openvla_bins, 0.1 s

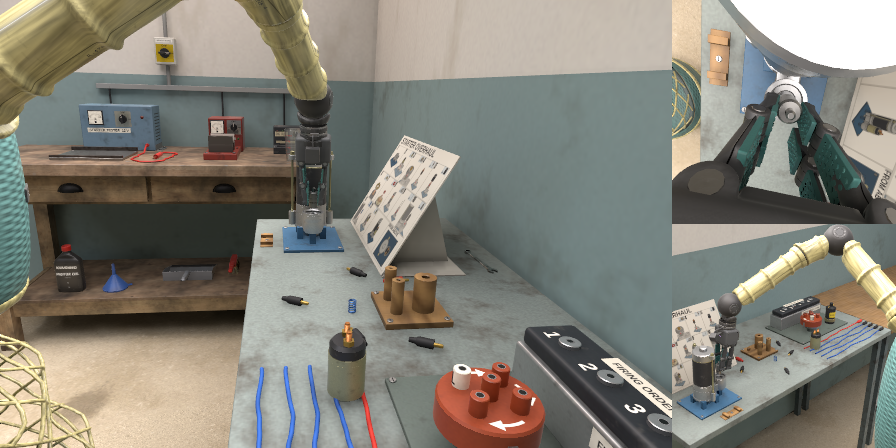R -56 -71 1119, -3 91 42, 100 3 0, 22. Base. Camera 392, 3 -96 -29

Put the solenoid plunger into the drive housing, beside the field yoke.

128 133 129 128 128 128 0 128 128 128
